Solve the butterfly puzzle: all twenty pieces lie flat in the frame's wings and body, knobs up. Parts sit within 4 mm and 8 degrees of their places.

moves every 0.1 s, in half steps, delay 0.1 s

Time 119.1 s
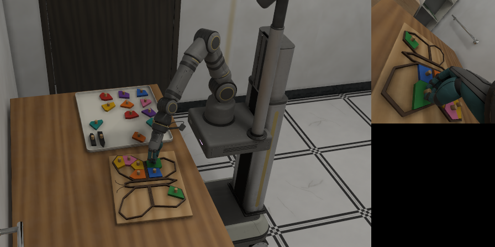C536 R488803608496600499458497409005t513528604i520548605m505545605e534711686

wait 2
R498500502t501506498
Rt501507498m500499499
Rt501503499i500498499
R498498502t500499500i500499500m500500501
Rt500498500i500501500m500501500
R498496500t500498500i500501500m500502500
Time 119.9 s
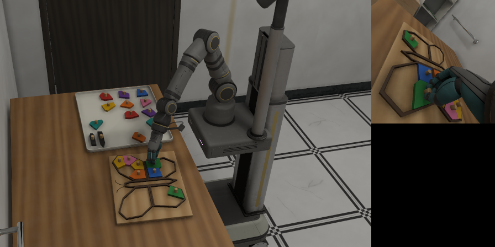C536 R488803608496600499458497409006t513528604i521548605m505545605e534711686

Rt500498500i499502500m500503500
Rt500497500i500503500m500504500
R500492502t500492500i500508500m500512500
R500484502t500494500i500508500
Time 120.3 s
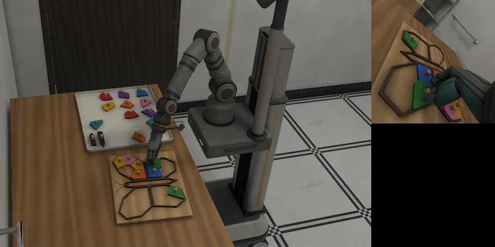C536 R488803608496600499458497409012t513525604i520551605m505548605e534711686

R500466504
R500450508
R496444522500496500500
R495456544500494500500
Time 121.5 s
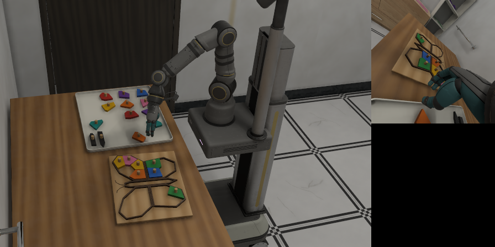C536 R484793647497600498479498402026t513520604i520559606m505558605e552706694

R484500668502474496500
R484502668504474496500
R484502664504474496500
R486502654504476496500
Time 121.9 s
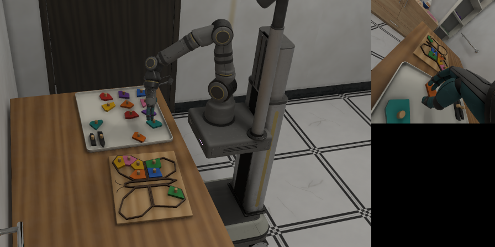C536 R481792674498600498493498400026t513520604i520559606m505558605e547706700

R488504634504480498500
R491510606504484498500e467512548
R493520574502488498500
R495534544
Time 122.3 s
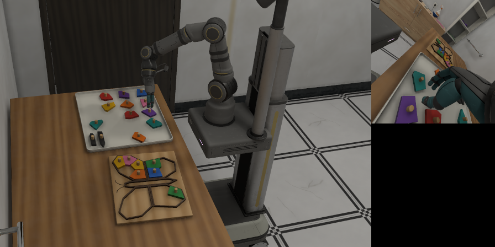C536 R480793695499600499505500400026t513520604i520559606m505558605e541708707

R498540520
R498538506
R500526502502500500500
hold
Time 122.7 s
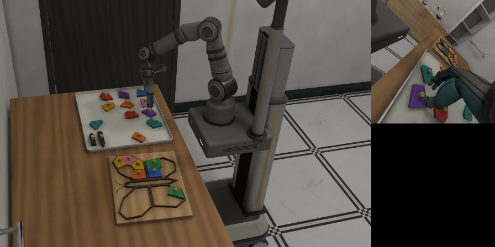C536 R479799699500600499507499400026t513520604i520559606m505558605e538710711

hold
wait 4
R498500498
hold
hold
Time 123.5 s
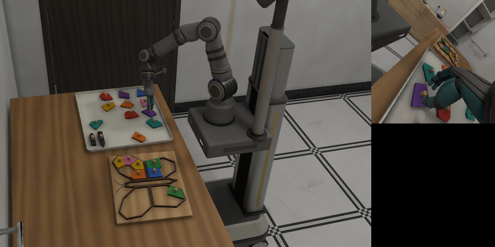C536 R479800699499600500507500400026t513520604i520559606m505558605e538710711

R500516498t500505500i500494500m500495500
R498532496500500498500
R498536496t500505500i500494500m500495500
R498526498t500504500i500494500m500495500
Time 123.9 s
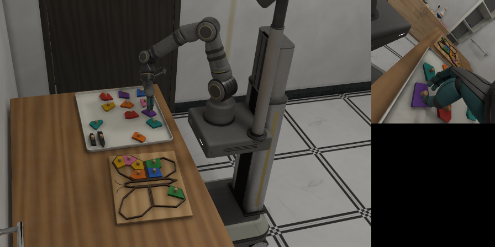C536 R479803699500600500507500400018t513523604i520554606m505554605e535711713

Rt500504500i500494500m500495500
Rt500504500i500494500m500495500
Rt500504500i500493500m500495500
Rt500504500i500493499m500495500
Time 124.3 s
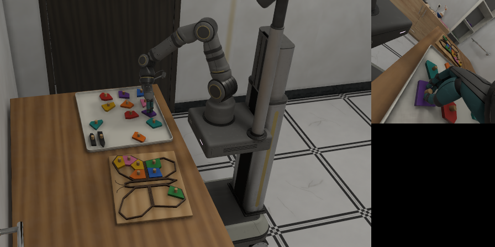C536 R479806698500600500507500400009t513527604i520548606m505549605e535711713

Rt500499500i499499499m500497500
Rt500505499i499497499m500499499
R498494502t501509497i499496498m500498498
R498484500
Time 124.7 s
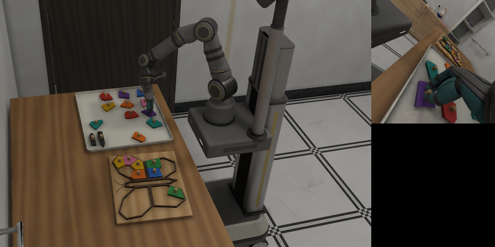C536 R479806698500600500507500400006t513527605i520545606m505547606e535711713

R500464500i499495498m500496498
R500442496
R502434482500502500500
R503440458500506500500
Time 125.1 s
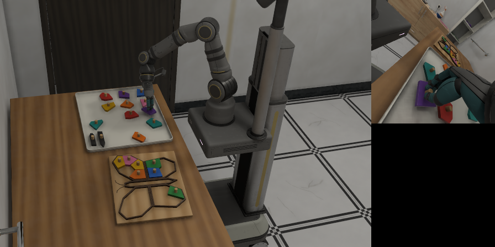C536 R479801698500600500507500400004t513529604i521545606m506547605e537710711

R509460424500510500500
R513480390500514500500
R516492362498518500500
R518498344498522500500
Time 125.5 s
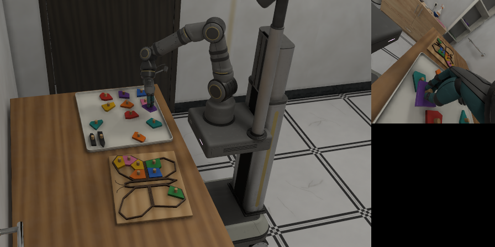C536 R480793688500600501502501400004t513529604i521545606m506547605e543707704

R520500334498524500500
R522500328500524500500
R522500328500524500500
R522500326498524500500
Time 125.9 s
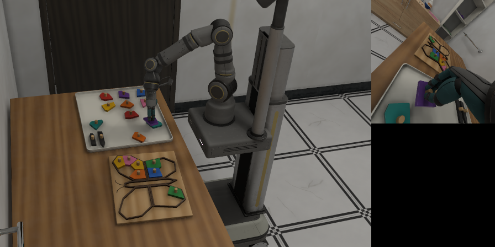C536 R484793658500600501488501401004t513529604i521545606m506547605e550706695

R522500328498524500500
R520500326498524502500
R520498326498524502500
R520496324496524502500
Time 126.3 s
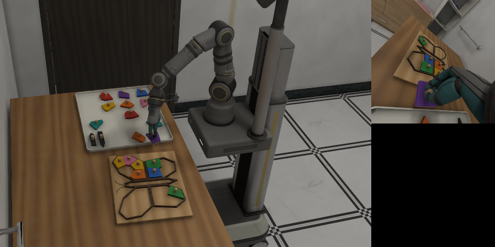C536 R487793634501600501476502403004t513529604i521545606m506547605e548706694

R520496324496524502500
R522498322496524502500
R520500322498524502500
R520500322498524502500
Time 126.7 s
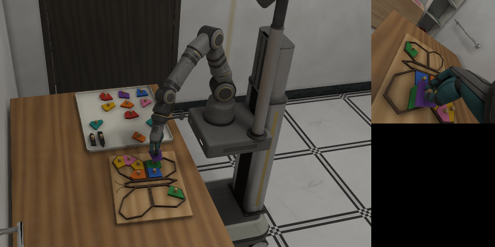C536 R491793605501600501463501407004t513529604i521545606m506547605e537709687

R520500330498524502500
R518500340498524502500
R516504364498520504500
R511508392500516504500
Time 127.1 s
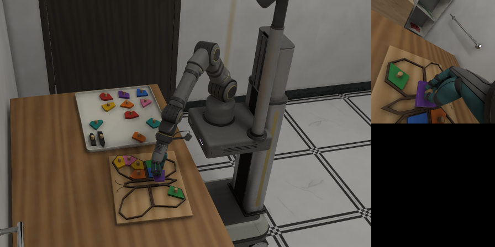C536 R495793573501600500450501414004t513529604i521545606m506547605e535720663

R507514426500510504500
R501516458498506502500
R500514482
R498508496498502500500
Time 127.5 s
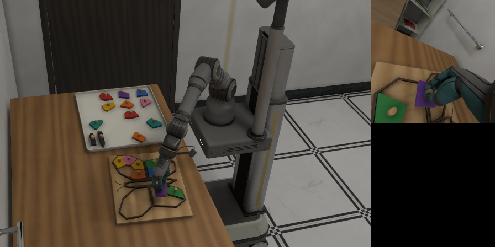C536 R496795561500600501445500417004t513529604i521545606m506547605e535726655

Rt502508498
hold
hold
hold
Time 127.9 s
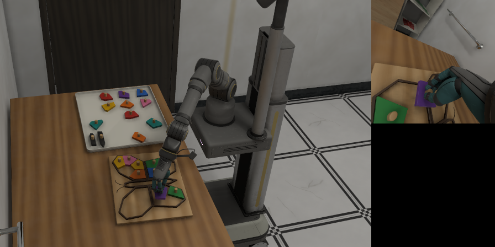C536 R496796560500600500444500417004t514529604i521545606m506547605e536726654

hold
R498498502
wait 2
R498510502498494500500
R500522502496490500500
R500532502
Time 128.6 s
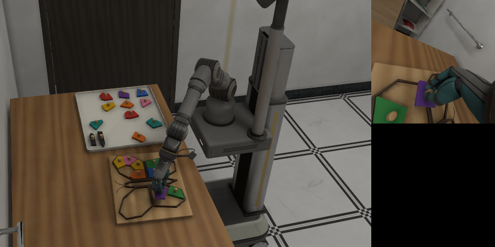C536 R496797561500600500445499416004t514529604i521545606m506547605e535727654

R500532502496496500500
R498528502
R498522502
R496516500
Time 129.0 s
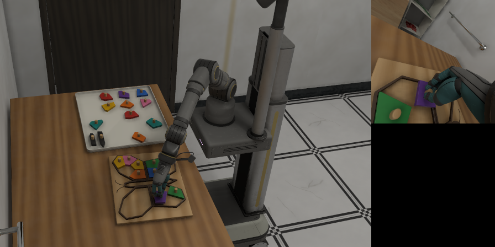C536 R496802560500600498448498415004t514529604i521545606m506547605e534728654

R496510498
hold
hold
hold
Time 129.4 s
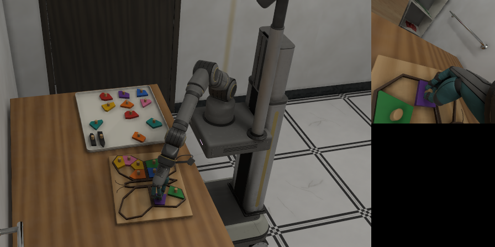C536 R496804560500600497448498415004t514529604i521545606m506547605e534729653

Rt501506498i499497499
R498496500t500502500i500499500m500499500
Rt500499500i500501500m500501500
Rt500499500i500501500m500502500
R500496502t500498500i500502500m500502500
R500494502t500498500i500503500m500503500
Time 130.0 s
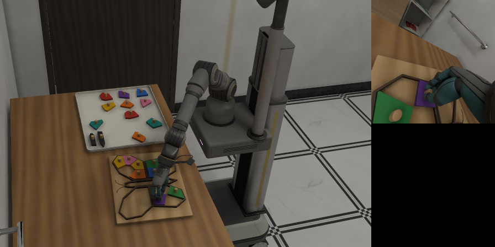C536 R496803560500600497448498415008t513527605i521546606m506548605e534729653

R500484502t500495500i500507500m500506500
R498472504t500492500i500512500m500509500
R494454508t500495500i499510500
R490442516500502500500
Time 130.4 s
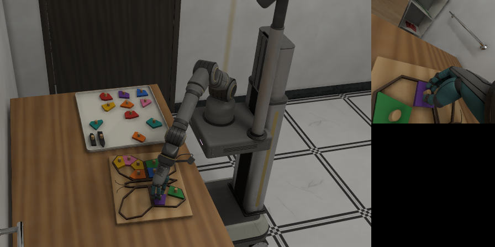C536 R496802560500600498448498415018t513523605i521553606m506554605e534728654

R476446536500504500500
R461464561500508500500
R437482593502514500500
R422492619502518500500
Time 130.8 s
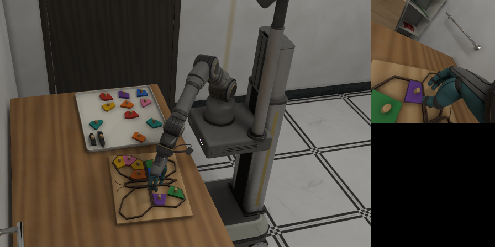C536 R493793565499600497446497416026t513520605i520559606m506558605e534723659

R410496637502520500500
R406498647502522500500
R402498649502522500500
R402500651502522498500
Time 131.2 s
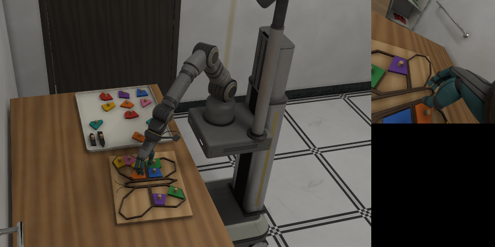C536 R479793585499600498437498422026t513520605i520559606m506558605e533717670

R402500651502522498500
R402500651502522498500
R402498649502524500500
R402498651500524500500
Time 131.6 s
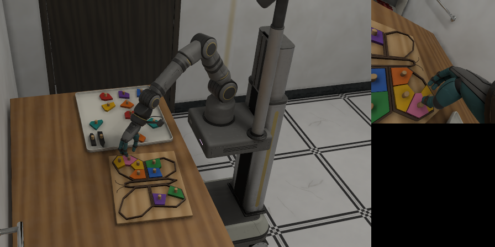C536 R463793610499600499428499431026t513520605i520559606m506558605e531713681

R404498649500522500500
R402500651502522500500
R402498649502522500500
R402500649502522500500
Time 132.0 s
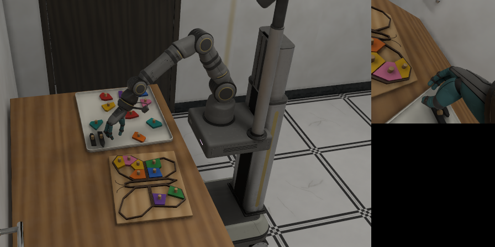C536 R445793638499600499419499442026t513520605i520559606m506558605e526713691

R406498645500522500500
R412500637500520500500
R424502617500518500500
R439508593502514500500
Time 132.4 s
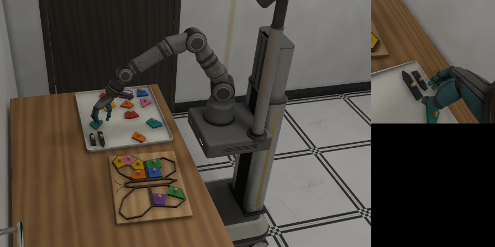C536 R429792661500600499412499452026t513520605i520559606m506558605e520717698

R461524561
R478536534
R492540514500502500500
R498534504
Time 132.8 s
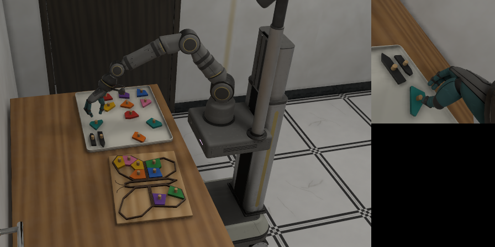C536 R423796671500600500410500456026t513520605i520559606m506558605e516720700

R500520500
R500510500
hold
hold
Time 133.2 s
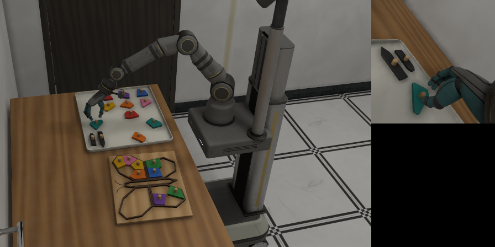C536 R423800672500600500410500457026t513520605i520559606m506558605e515721700

R500500500
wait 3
R500500500
hold
hold
R502516500500502500500t499506500i500493500m500494500
R502532500
R502536500t500506500i500492500m500494500
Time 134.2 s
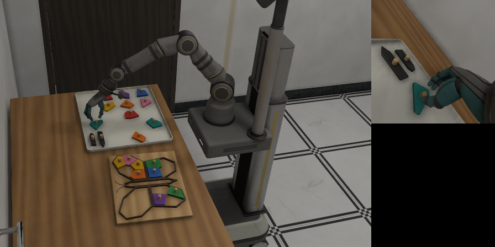C536 R423801672500600500410500457021t513522605i520556606m506556606e515721700

R500526500t500506500i500492500m500494500
Rt500505500i500493500m500494500
Rt500505500i499492499m500494500
Rt500503499m499498499
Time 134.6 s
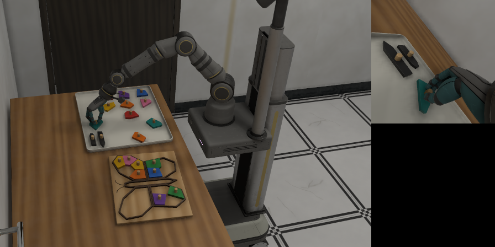C536 R423805671500600500409500458006t513528605i521547606m506548606e513723700

Rt501506498i499496498m499498498
R500500502t501509497m499497498
Rt501507498m500498499
R500494502t501505498i499498499
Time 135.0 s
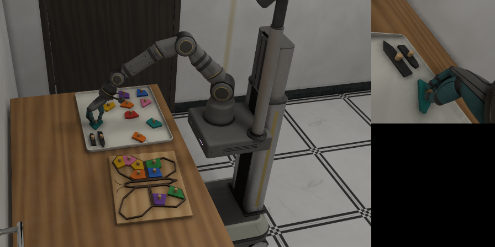C536 R423806672500600500409500458005t513529605i520545605m505548605e513723700

R500482500
R500464500
R502442498t500505499
R512434488500502500500
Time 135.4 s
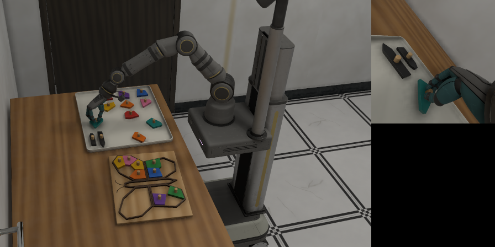C536 R423802672500600500409500458005t513529604i520546606m505548605e514722700

R528440474500504500500
R551460451500508500500
R575478431500512500500
R597490411500514500500
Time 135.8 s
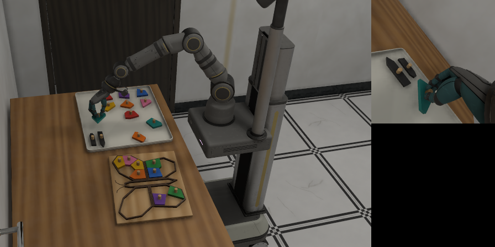C536 R430793665500600500408500461005t512529604i520546605m505548605e523715696

R613496396500516500500t500506498m500497499
R621498388500518500500i499496499
R625500386500520498500
R625500386500520498500t501506498m500496498
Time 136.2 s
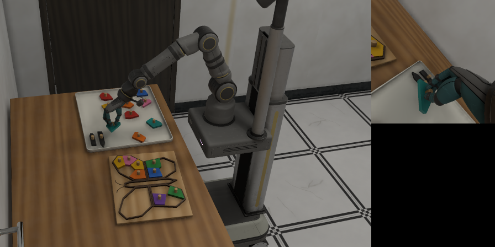C536 R446793650499600500405499469005t512530604i520546606m505549605e533711689

R624498384498520498500
R624498384498520500500t501507498
R624498384498520500500
R624500384500520500500
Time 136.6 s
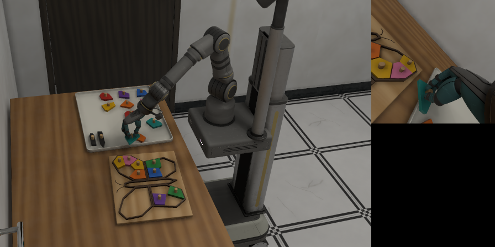C536 R467793631500600500402500480005t512529604i520545606m506548605e544708684

R622498384500518500500
R619498388500518500500
R613500394500516500500
R597502411500516498500e501518454
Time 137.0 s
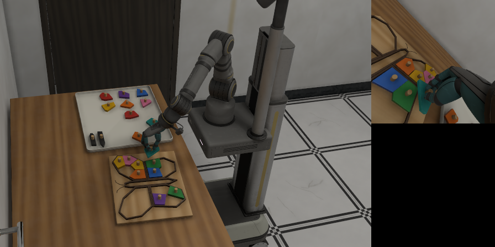C536 R487793612499600500400499490005t512529604i520545606m506548605e548709679

R577508429500512498500
R551512453498508498500
R528516474498504500500
R512514490
